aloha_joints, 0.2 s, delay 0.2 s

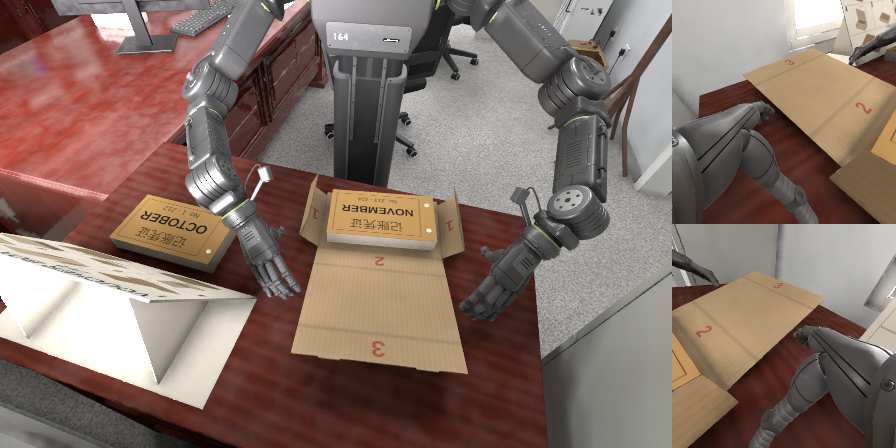R joints 49 27 -48 68 80 -53 4, 615 -84 847, -21 49 -85, 91 41 1, 81, tips 12 -31 89, 18 110 90, 3 111 91, -10 111 88, -26 105 70. L joints 55 48 -63 65 111 -48 -16, 604 251 847, -17 -51 -85, -94 35 -2, 81, tips 12 31 89, 18 -110 89, 3 -111 91, -11 -111 87, -26 -106 69. Torso joints 709. Base. Camera 977 53 1399, -64 -9 -76, -15 99 1
[0.956, 0.839, -1.102, 1.133, 1.946, -0.840, -0.282, 1.00, 0.012, 0.031, 0.089, 0.018, -0.110, 0.089, 0.003, -0.111, 0.091, -0.011, -0.111, 0.087, -0.026, -0.106, 0.069, 0.851, 0.474, -0.843, 1.191, 1.391, -0.924, 0.063, 1.00, 0.012, -0.031, 0.089, 0.018, 0.110, 0.090, 0.003, 0.111, 0.091, -0.010, 0.111, 0.088, -0.026, 0.105, 0.070, 0.709, 0.000, 0.000, 0.000]

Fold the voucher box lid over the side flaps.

[0.948, 0.770, -1.095, 1.073, 1.963, -0.881, -0.304, 1.00, 0.012, 0.031, 0.089, 0.017, -0.110, 0.090, 0.003, -0.111, 0.091, -0.011, -0.111, 0.087, -0.026, -0.105, 0.069, 0.854, 0.405, -0.843, 1.107, 1.432, -0.942, 0.005, 1.00, 0.013, -0.030, 0.089, 0.018, 0.110, 0.090, 0.003, 0.111, 0.090, -0.011, 0.111, 0.088, -0.026, 0.105, 0.070, 0.709, 0.000, 0.000, 0.000]
